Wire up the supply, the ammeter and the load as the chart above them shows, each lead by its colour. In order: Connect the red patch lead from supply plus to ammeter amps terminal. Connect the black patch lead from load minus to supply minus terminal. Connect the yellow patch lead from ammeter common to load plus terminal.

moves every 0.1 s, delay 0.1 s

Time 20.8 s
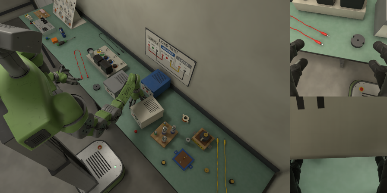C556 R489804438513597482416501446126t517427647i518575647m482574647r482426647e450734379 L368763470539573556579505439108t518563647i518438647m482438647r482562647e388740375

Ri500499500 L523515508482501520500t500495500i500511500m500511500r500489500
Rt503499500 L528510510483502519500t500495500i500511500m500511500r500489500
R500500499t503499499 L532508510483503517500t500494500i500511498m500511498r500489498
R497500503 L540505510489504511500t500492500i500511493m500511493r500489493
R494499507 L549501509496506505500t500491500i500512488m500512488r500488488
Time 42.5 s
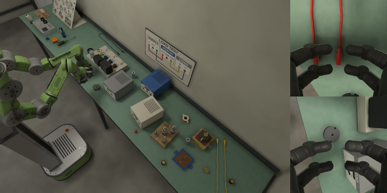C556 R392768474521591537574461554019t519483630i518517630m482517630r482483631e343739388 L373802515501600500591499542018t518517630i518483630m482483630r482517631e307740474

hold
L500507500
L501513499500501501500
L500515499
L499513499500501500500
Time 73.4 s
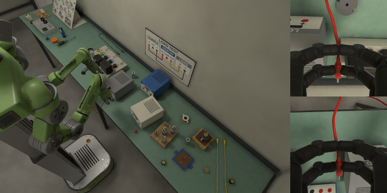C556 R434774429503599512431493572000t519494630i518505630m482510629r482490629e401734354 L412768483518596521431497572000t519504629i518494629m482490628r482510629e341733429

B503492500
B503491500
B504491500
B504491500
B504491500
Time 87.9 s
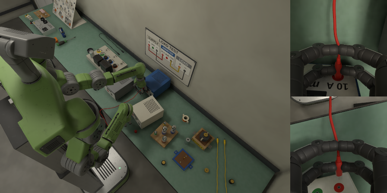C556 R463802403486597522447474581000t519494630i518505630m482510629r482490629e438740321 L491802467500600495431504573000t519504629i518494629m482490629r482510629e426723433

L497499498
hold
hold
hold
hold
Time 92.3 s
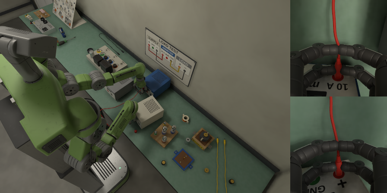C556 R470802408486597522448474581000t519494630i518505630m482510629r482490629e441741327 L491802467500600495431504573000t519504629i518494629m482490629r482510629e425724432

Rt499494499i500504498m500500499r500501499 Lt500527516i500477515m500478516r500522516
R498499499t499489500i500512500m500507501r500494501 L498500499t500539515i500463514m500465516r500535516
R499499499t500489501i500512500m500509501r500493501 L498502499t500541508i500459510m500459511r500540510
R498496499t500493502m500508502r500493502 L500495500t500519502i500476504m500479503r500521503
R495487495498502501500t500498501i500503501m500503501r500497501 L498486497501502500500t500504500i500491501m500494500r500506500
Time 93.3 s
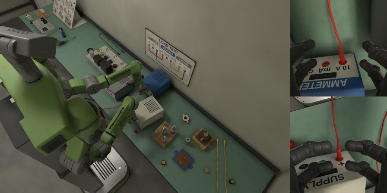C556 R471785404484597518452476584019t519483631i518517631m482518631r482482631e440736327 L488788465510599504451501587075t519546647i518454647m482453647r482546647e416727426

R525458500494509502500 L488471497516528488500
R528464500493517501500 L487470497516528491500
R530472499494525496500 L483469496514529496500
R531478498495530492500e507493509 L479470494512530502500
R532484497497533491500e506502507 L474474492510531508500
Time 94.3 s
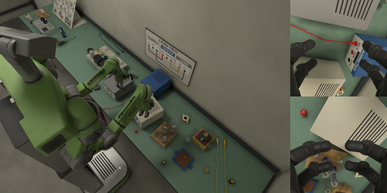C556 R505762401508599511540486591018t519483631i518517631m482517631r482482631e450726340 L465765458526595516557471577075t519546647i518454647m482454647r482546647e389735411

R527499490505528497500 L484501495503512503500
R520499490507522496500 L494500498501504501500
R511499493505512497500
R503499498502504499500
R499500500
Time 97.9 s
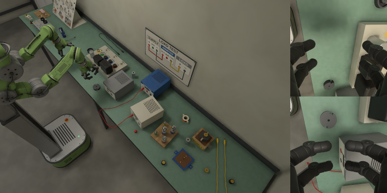C556 R400762477517597515571477567018t519483631i518517631m482517631r482482631e335726419 L343765537525596516569471566075t519546647i518454647m482454647r482546647e268736489

B490544500
B491539500
B493535500
B494530500
B495524500
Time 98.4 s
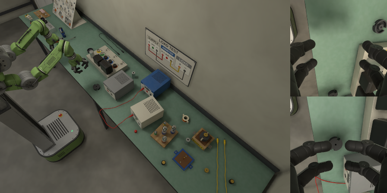C556 R380761491517597515571477567018t519483631i518517631m482517631r482482631e315726433 L323765551525596516569471566075t519546647i518454647m482454647r482546647e248736503

B496519500
B497513500
B498507500
B501502500
B507501500
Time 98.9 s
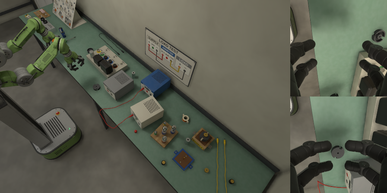C556 R372761496517597515571477567018t519483631i518517631m482517631r482482631e308726438 L315765556525596516569471566075t519546647i518454647m482454647r482546647e240736508

B515503500
B523505500
B531507500
B538509500
B543510500
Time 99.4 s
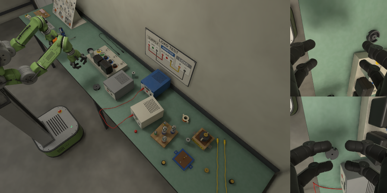C556 R378761502517597515571477567018t519483631i518517631m482517631r482482631e313726446 L321765562525595516569471566075t519546647i518454647m482454647r482546647e246736516

B548510500
B552511500
B556512500
B557512500
B558512500
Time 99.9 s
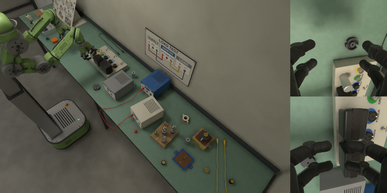C556 R394761526517597515571477567018t519483631i518517631m482517631r482482631e329726469 L336765586525596516569471566075t519546647i518454647m482454647r482546647e261736538

B557513500
B555512501
B552511501
B549510500
B543510500
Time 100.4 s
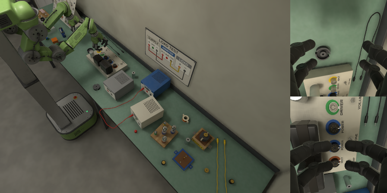C556 R412762552517597515571477567018t519483631i518517631m482517631r482482631e346726494 L354765612525596516569471566075t519546647i518454647m482454647r482546647e279736564

B537508500
B530506500
B523505500
B515504500
hold
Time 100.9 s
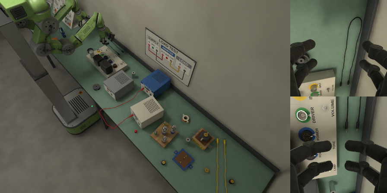C556 R423762568517597515571477567018t519483631i518517631m482517631r482482631e357726510 L365765628525596516569471566075t519546647i518454647m482454647r482546647e290736580

hold
hold
hold
hold
hold
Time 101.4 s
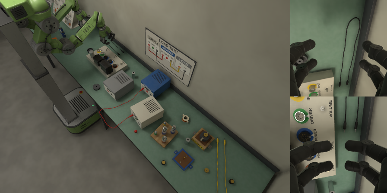C556 R423761569517597515571477567018t519483631i518517631m482517631r482482631e358726511 L365765628525595516569471566075t519546647i518454647m482454647r482546647e290736581

hold
hold
hold
hold
L503510501
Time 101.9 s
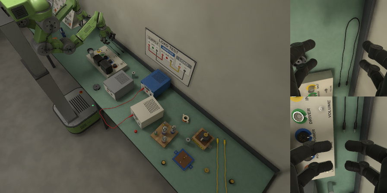C556 R424762570517597515571477567018t519483631i518517631m482517631r482482631e358726512 L366765629525596516569471566075t519546647i518454647m482454647r482546647e291736581

L509522506
L516527512501500499500
L522527515501500499500
L523531515497500505500
L520536513493500512500
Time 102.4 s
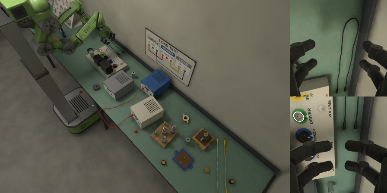C556 R424762569517597515571477567018t519483631i518517631m482517631r482482631e358726512 L373776634525595516569471566075t519546647i518454647m482454647r482546647e295739584

L516538510490500516500
L511536506489500517500
L505530503493500511500
L500523500
L498512499500500500500
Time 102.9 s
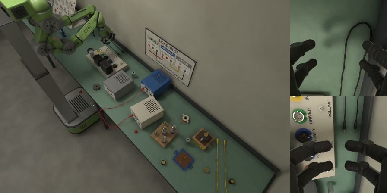C556 R424762569517597515571477567018t519483631i518517631m482517631r482482631e358726511 L380795638500600500573500568075t519546647i518454647m482454647r482546647e314734597

L498502499
hold
hold
L500500500
hold
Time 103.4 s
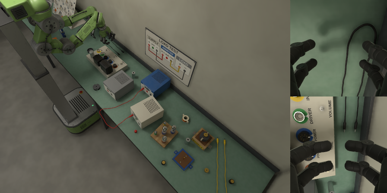C556 R423761569517597515571477567018t519483631i518517631m482517631r482482631e358726511 L380799638500600500573500568075t519546647i518454647m482454647r482546647e315735597

L499500500
hold
L499499500
hold
hold
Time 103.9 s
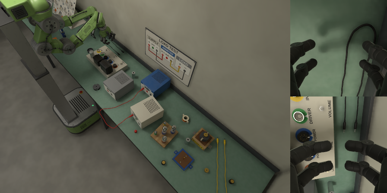C556 R423762569517597515571477567018t519483631i518517631m482517631r482482631e358726511 L380799639500600500573500568075t519546647i518454647m482454647r482546647e315735597

hold
L499507499
L499515499500501500500
L499516499
L500513500
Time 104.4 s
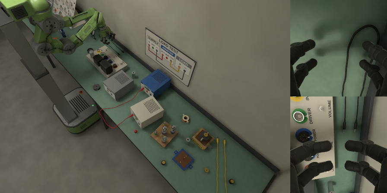C556 R424762569517597515571477567018t519483631i518517631m482517631r482482631e358726512 L380803639500600500574500568075t519546647i518454647m482454647r482546647e315736597

L499511499
L498507499
L491504496500497500500
L483504492500494500500
L476504488500492500500
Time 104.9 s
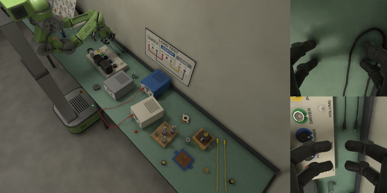C556 R424762569517597515571477567018t519483631i518517631m482517631r482482631e358726511 L378806638500600500572500570073t519546647i518457646m482455646r482547647e314737597

L471504486500491501500i500496500m500498500
L469504486500491501500i500494501
L469504487500490500500m500496501
L468504490500490500500i500494501r500498500
L467504494500490501500
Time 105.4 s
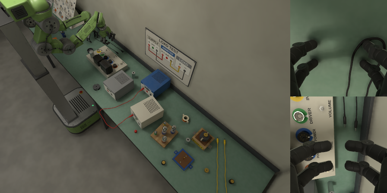C556 R423762569517597515571477567018t519483631i518517631m482517631r482482631e358726511 L365806632501600500559499581072t519546647i518458646m482455647r482546647e302741589

L467504502500490501500i500492500m500496500
L469504509500491500500
L471504515500493500500i500494500
L474504520501494501500
L477503524501495501500i500499500r500501500
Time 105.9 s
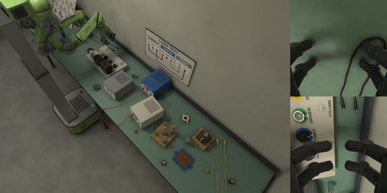C556 R424762569517597515571477567018t519483631i518517631m482517631r482482631e358726512 L351807636501600500545500589080t518546647i518449646m482451647r482545646e293742585

L479503526500495501500i500502500m500502500
L481503526500495501500t500501499i500504500m500503500
L481503526501496501500i500504500m500504500
L482503525501496500500t500495500i500510501m500510500r500490499
L483503524500496500500t500501500i500505500m500503500r500502500
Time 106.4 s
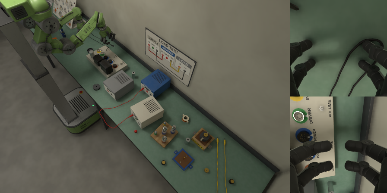C556 R424762569517597515571477567018t519483631i518517631m482517631r482482631e358726512 L341807649500600500538500593080t518546646i518450646m482451646r482544646e292742589

L485503520500496501500m500503501r500504501
L488503516501497501500i500505501r500507501
L493501507t500503501r500507501
L498498500t500502501m500502500r500507501
L501488497i500501500m500502500r500506501
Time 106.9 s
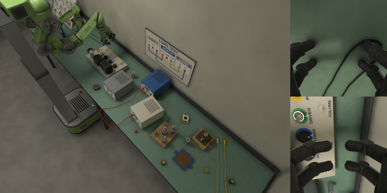C556 R424762569517597515571477567018t519483631i518517631m482517631r482482631e358726512 L336806656500600499533500594076t518547647i518455647m482454647r482544647e293741593

L502479497i500499500r500504500
L501483497t500499500m500499500r500499500
hold
hold
hold
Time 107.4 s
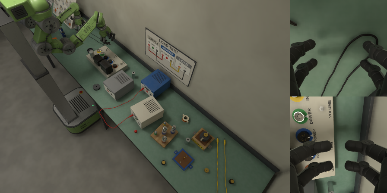C556 R423761569517597515571477567018t519483631i518517631m482517631r482482631e358726512 L337800656500600500533500594076t518547647i518454647m482454647r482547647e293740592

L504490496501501499500t500498499i500502499m500502499r500499499
L511483491502502498500t500493493i500508491m500508492r500493494
L522490481507504494500t500489488i500512486m500512486r500489488
L532501473512505488500t500488486i500511486m500512486r500487485
L538505468516506483500t500490490i500510491m500510491r500489489
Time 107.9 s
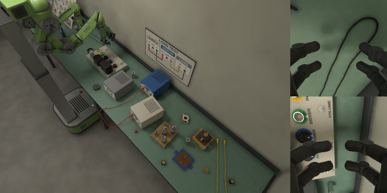C556 R423762570517597515571477567018t519483631i518517631m482517631r482482631e358726512 L345797650506600507537491593055t518536638i518466636m482465637r482537638e292740589

L540504467516507481500i500510497m500510497r500489495
L540502468511507484500t500497499i500510499m500510499r500490499
L541500469504507489500t500497500i500510500m500511500r500489500
L542499470498507497500t500494500i500505500m500505500r500495500
L543498470494507504500t500492500i500504500m500504500r500495500
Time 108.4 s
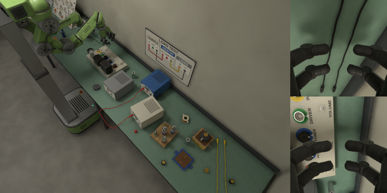C556 R423761569517597515571477567018t519483631i518517631m482517631r482482631e358726512 L367798634532592523542465584031t518527631i518480631m482480631r482520631e283745576

L545497470490507513500t500495500
L545497470487507520500t500497500
L542497472488507521500t500496500
Re500499500 L537500475492506517500t500498498i500504498m500504498r500496498e564478515
L524508482496504510500t500493496i500512494m500512494r500488494
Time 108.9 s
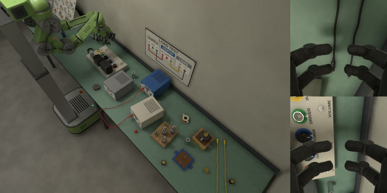C556 R424762569517597515571477567018t519483631i518517631m482517631r482482631e358726512 L390798618506600503558495581020t518519631i518483631m482483631r482517631e311737588

L511514490498502503500t500499499i500502499m500502499r500498499
L503510496t500500502i500496502m500496502r500504502
hold
hold
L499500500500500500500
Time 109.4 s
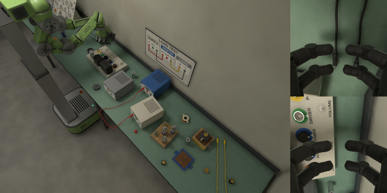C556 R423761569517597515571477567018t519483631i518517631m482517631r482482631e358726511 L395802614500600500560500580017t518517631i518484630m482484630r482516630e323734589

hold
hold
L500506496500501499500
L499513493
L499515494500502500500
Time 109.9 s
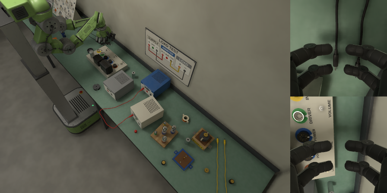C556 R424762569517597515571477567018t519483631i518517631m482517631r482482631e358726511 L396804613500600500561500579018t518517631i518483630m482483631r482517631e323734589

L499514497
L500512499
L499510500
L499505500
hold
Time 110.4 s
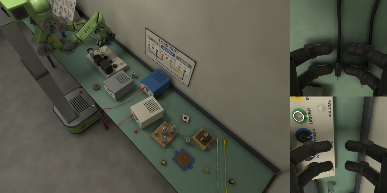C556 R424762569517597515571477567018t519483631i518517631m482517631r482482631e358726511 L396811612500600500562500578017t518517630i518483630m482483631r482516630e323736589

hold
Lt500494500i500505500m500505500r500495500
hold
Li500505500m500505500r500495500
Lt500497500i500505500m500505500r500495500
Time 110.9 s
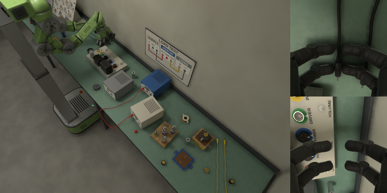C556 R424762569517597515571477567018t519483631i518517631m482517631r482482631e358726511 L396811612500600500562500578009t518512630i518487630m482487630r482513630e323736589

Lt500497500i500505500m500499500r500501500
Lt500497500i500505500m500499500r500501500
Lt500496500i500505500
Li500505500
Lt500496500i500505500
Lt500495500i500506500
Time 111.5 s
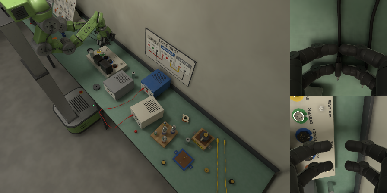C556 R424762569517597515571477567018t519483631i518517631m482517631r482482631e358726511 L396811612500600500562500578000t518508631i518492631m482487631r482513631e323736589

Lt500495496i500509495m500508496r500492496
Lt500485488i500523482m500522485r500478485
Lt500478479i500533468m500532473r500468473
Lt500476478i500534465m500533470r500467470
L499498500t500477480i500533467r500468471
